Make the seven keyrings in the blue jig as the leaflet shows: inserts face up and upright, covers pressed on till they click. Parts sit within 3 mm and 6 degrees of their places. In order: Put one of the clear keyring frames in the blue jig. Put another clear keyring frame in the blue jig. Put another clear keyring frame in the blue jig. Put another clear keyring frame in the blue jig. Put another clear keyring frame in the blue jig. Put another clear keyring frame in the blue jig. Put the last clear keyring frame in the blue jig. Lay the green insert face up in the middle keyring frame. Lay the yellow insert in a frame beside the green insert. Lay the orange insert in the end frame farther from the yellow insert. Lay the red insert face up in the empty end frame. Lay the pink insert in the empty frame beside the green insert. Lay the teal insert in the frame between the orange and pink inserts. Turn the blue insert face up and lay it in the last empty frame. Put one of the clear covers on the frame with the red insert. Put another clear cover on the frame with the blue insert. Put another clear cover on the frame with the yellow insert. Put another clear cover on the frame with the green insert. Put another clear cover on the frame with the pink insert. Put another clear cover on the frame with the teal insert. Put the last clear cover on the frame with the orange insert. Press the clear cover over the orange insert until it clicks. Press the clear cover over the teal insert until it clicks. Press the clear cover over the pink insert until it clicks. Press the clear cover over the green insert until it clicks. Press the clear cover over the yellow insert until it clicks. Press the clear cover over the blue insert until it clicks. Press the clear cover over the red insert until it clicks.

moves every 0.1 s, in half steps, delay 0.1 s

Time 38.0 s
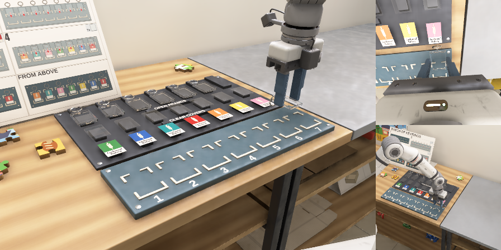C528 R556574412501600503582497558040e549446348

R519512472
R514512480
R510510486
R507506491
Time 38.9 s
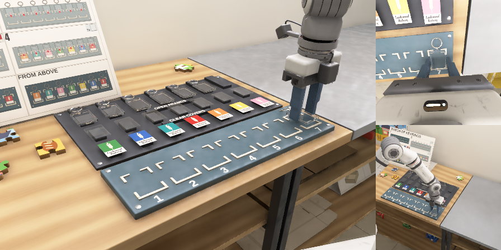C528 R561578405501600503582498558040e553445347

R500504500
R502508499
R502508499
R499504498
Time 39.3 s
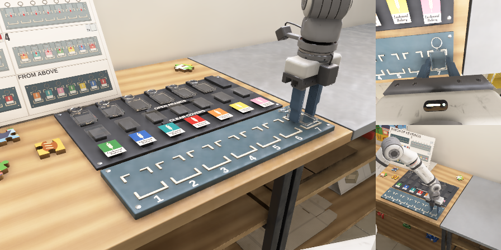C528 R561579405501600503582498558040e553445347

R499502496
R498502494
R500502496496500501500
R499504498494500502500
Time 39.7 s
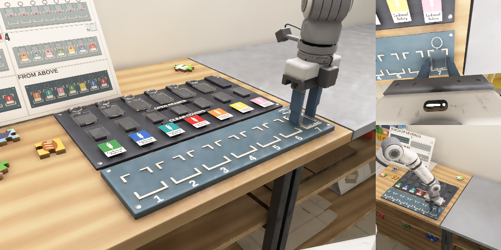C528 R561579404501600503582498558040e553445347

R500502500494500502500
R500500500
hold
hold
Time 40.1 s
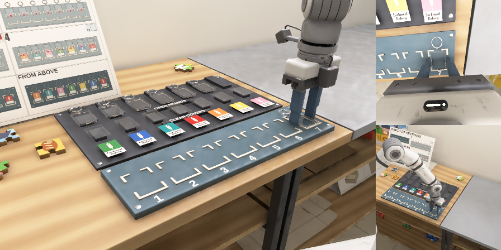C528 R561580404500600500582500558040e553447348

R500500500500500500507
hold
hold
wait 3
R500488500500500500505
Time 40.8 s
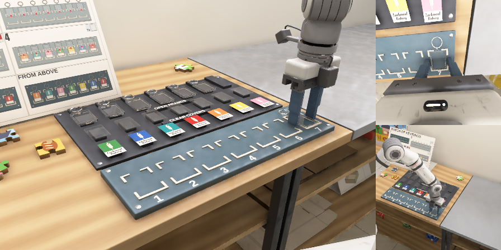C528 R561580404500600500582500558047e553447348

R496476501
R483466513
R467466527
R445478548
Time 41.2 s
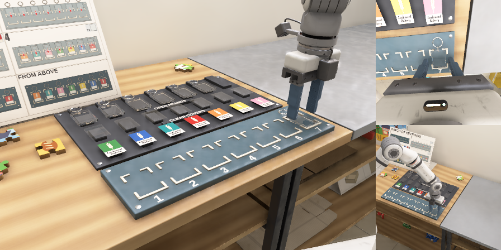C528 R560576405500600500582500558052e552445347

R425492564
R417500569
R415500570
R417500571
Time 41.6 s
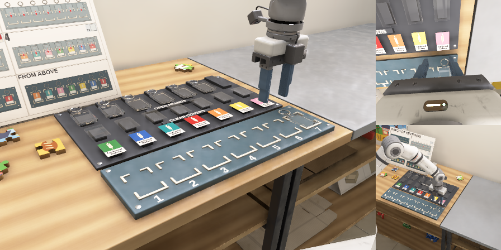C528 R546573417500600499582500558052e544449351

R417500571
R417500571
R419500568502500499500
R427504561
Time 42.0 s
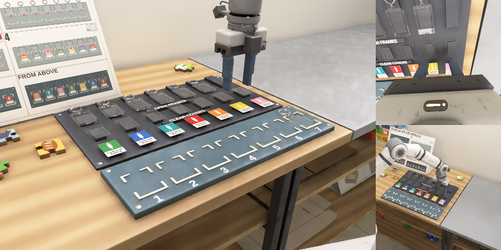C528 R528573433500600499582500558052e535459358

R438508551
R456512537
R471516526
R484512514
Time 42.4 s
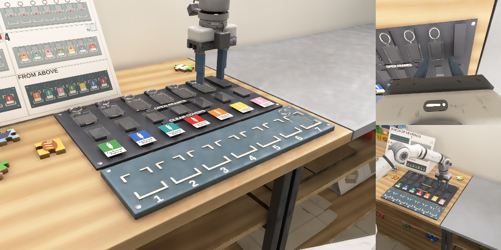C528 R515575444501600499582500558052e528470364

R492508507
hold
hold
R499500498
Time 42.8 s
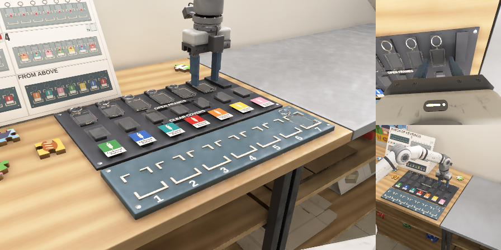C528 R513577446501600500582500558052e527474365

hold
hold
hold
R500504500
R500510500
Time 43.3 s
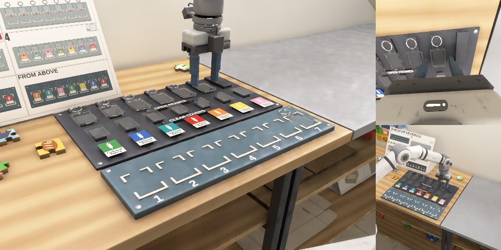C528 R513577446500600500582500558052e526474365

R500512500
R500510500
R500508500
hold
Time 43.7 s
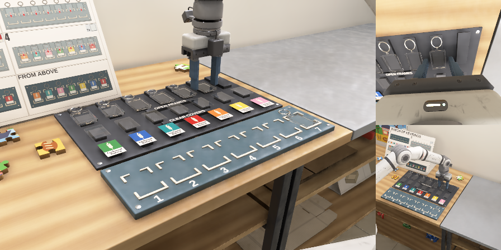C528 R513579446500600500582500558052e526475366

R500502500
hold
hold
R500500500500500500486
hold
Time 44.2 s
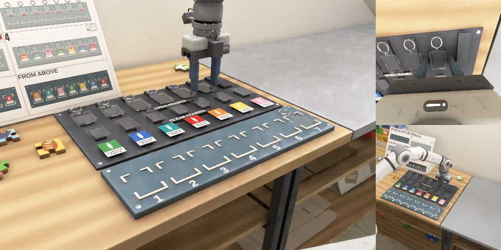C528 R513580446500600500582500558052e526475366

hold
hold
hold
R502498499500500500497
hold
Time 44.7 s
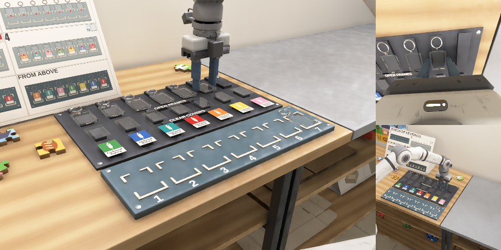C528 R513580446500600500582500558040e526475366

hold
hold
R499486498
R500474496
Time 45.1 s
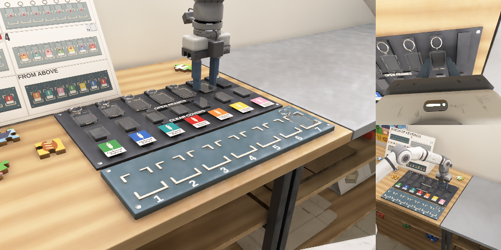C528 R513580446500600500582500558040e526475366

R510464486
R521466471
R537474450
R549486435502500499500
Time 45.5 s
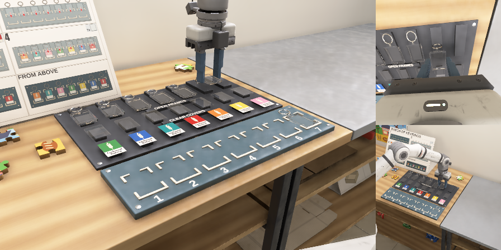C528 R516573442500600500582500558040e528468363

R559494423
R563500415502500499500
R564502413502500499500
R564502413502500499500
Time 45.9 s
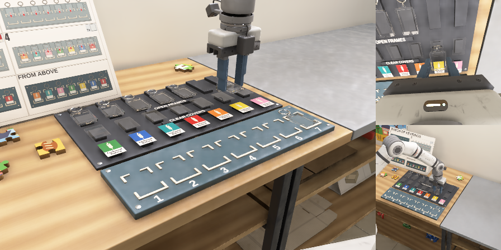C528 R530572423501600502582498558040e535451352

R561506418502500499500
R557510424
R550512433
R541512442
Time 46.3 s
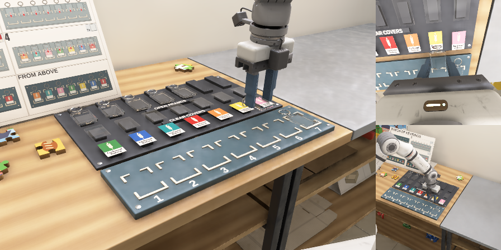C528 R540574408501600503582497558040e540444346

R532512454
R527512464
R521512471
R516514479
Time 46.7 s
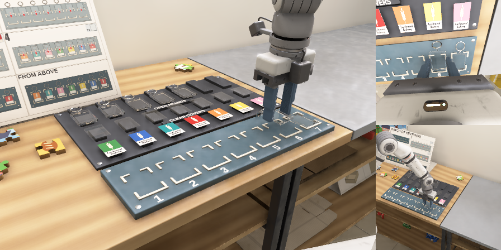C528 R547576399501600503582497557040e544441343

R510510486
R507506491
hold
hold
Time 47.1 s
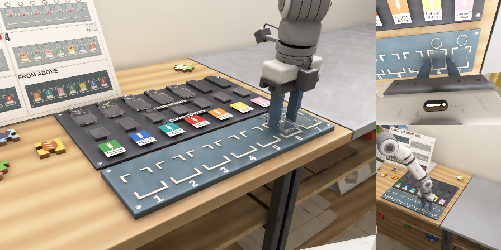C528 R549578396501600503582497558040e546441343

hold
R500504500
R500508500
R500508500
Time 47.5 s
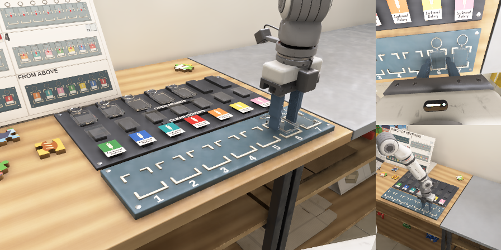C528 R549579396501600503582497558040e546441343

hold
R500500496
R500502494
R499502496496500501500
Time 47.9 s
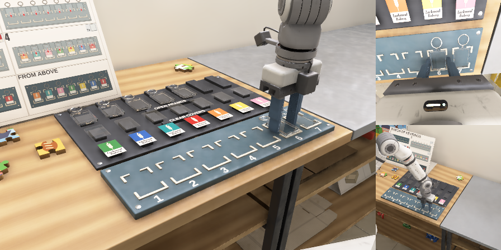C528 R549579395501600503582497558040e546442344

R499504498492500503500
hold
hold
hold
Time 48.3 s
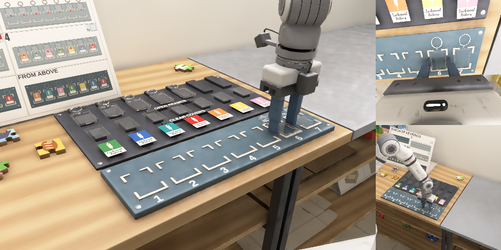C528 R549580395500600500582500558040e546442345

R499500498500500500506
hold
hold
hold
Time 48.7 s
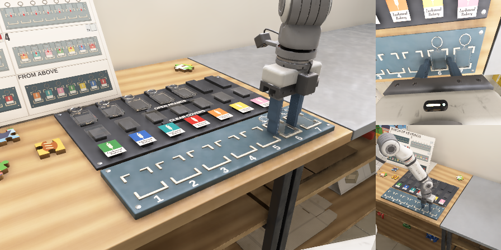C528 R549580395500600500582500558046e546442345

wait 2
R500488500499500498505
R499476503
R485468512500500500500
R467466527
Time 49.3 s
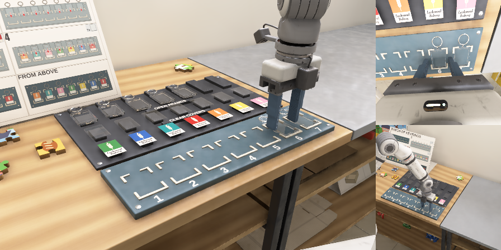C528 R548577395501600500582500558051e546441344

R445476548
R425490564
R417500569
R415500570
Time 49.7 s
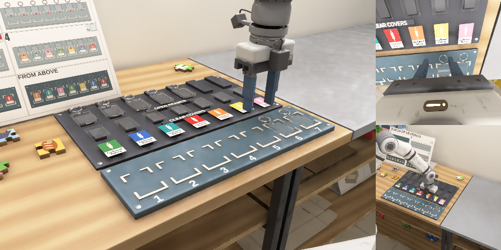C528 R536573407500600500582500558051e540442345

R415498570
R415500571
R417500571
R419500568
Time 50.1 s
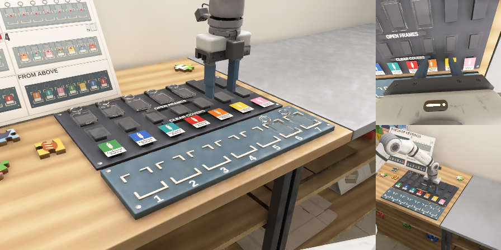C528 R518573422501600499582500558051e530451352

R427502561
R438508552
R457514539
R471516526
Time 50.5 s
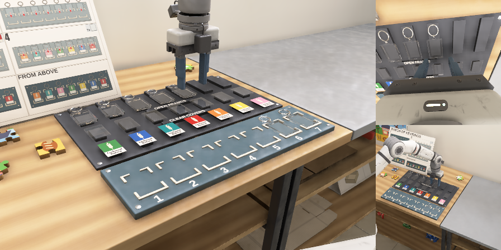C528 R502574435501600499582500558051e521465360

R483512513
R491506505
R497502503
hold
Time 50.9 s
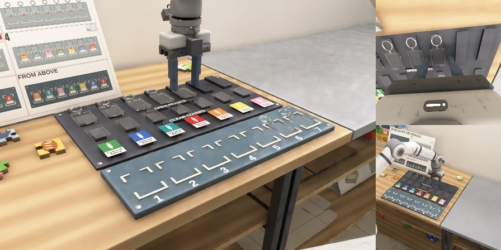C528 R500576437500600500582500558051e520468361

hold
hold
R499504498
R499510498
R500512500
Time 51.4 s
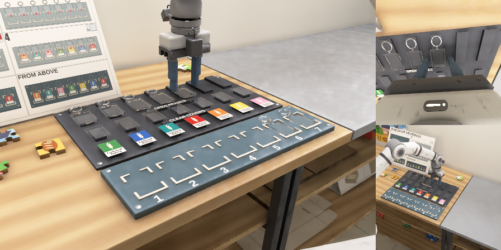C528 R500577437500600500582500558051e520468361

R500510500
R500508500
R500506500
hold
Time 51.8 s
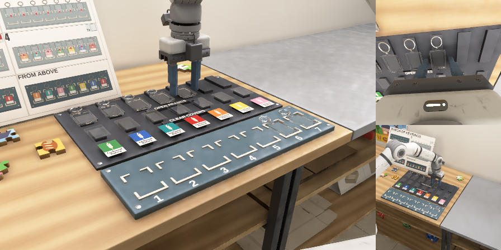C528 R500579437500600500582500558051e520469362

hold
hold
R500498500500500500487
hold
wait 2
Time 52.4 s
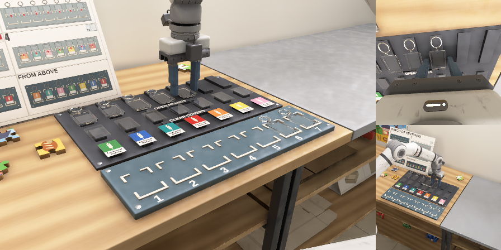C528 R500579437500600500582500558043e520470362

hold
hold
R500500500500500500497
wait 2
R501488497
R502474495
R510464486
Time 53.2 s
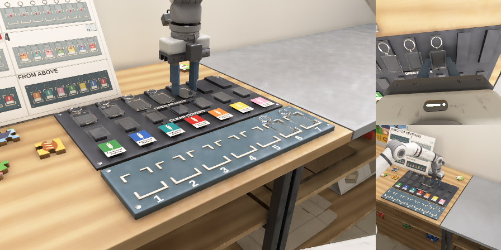C528 R500579437500600500582500558040e520469362

R521464471
R536474453
R549484435502500499500
R558494421
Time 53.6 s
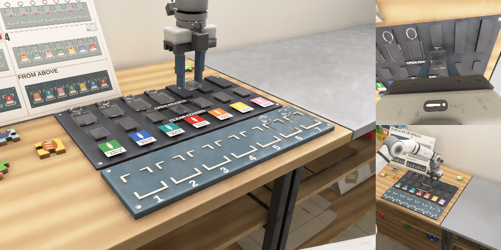C528 R504572431500600500582500558040e522460357

R563498415502500499500
R566502412502500499500
R565502415502500499500
R561506418502500499500
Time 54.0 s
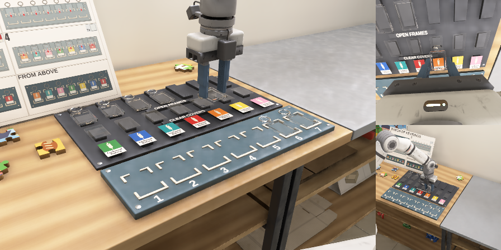C528 R519572411500600502582498558040e530444345

R557510424
R550512433
R541512442499500498500
R532512454
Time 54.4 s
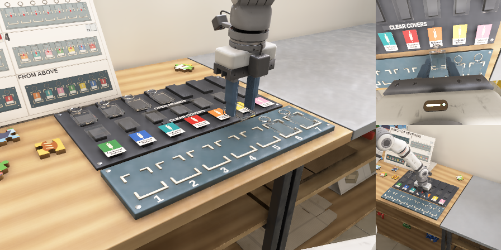C528 R529573397500600503582498558040e535439341

R527514463
R521514471
R515514477
R510508486
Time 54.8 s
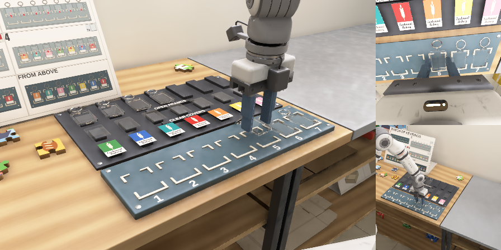C528 R535576389501600503582497558040e538437339

R505504492
R503502497
hold
hold
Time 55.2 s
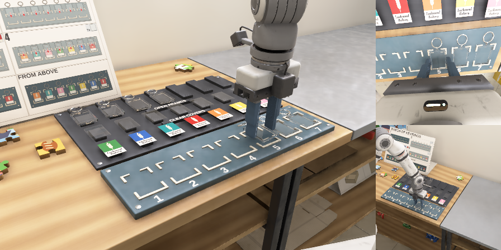C528 R536578387501600503582497558040e538437339

R500504500
R500508500
R500508500
hold
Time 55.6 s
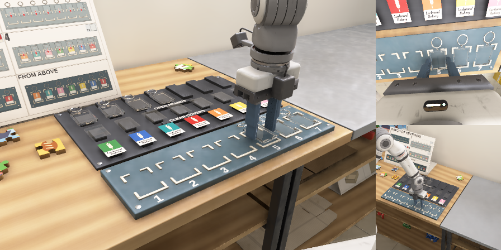C528 R536579387501600503582497558040e538438340

R500502496
R500502494
R499504496496500501500
R499504498492500503500
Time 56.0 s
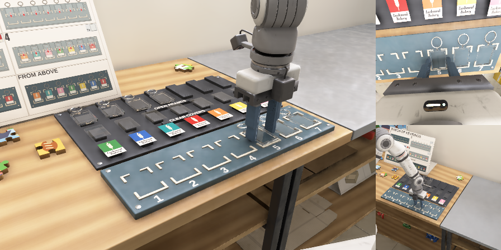C528 R536579386501600503582497558040e538438340

R500504500
hold
hold
R500500500500500500507
